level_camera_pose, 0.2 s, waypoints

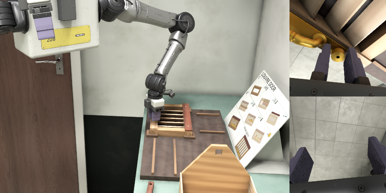R -244 210 878, 13 99 -7, 28 -10 -96, 94. L 60 754 1494, -1 100 1, 42 1 -91, 26. Base. Camera 840, 1 40 92, 100 -2 0
R439552470513599493528490404094 L515689623499600501542501409026 B500500500

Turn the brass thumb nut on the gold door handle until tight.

R439552469 L515689623500600500579500438026
